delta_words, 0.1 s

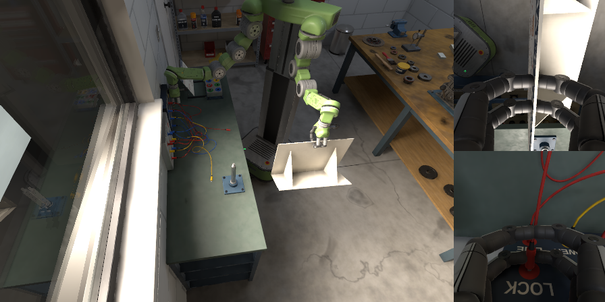R -364 1140 1344, -5 100 0, 22 1 -97, 0, tips 18 1 128, 18 11 128, -18 12 130, -18 -9 129. L 484 1038 887, 0 100 -1, 9 -1 -100, 0, tips 18 13 129, 18 -2 128, -18 -2 129, -18 13 129. Base. Camera 1250, -1 78 63, 100 1 0

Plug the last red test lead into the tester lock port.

R left 14 up 5 near 2 tipleft 1t500518484i500472478m500469474r500530476 L left 1 up 1 near 1 tipaway 0t500489493i500516486m500516487r500482487 B500500500
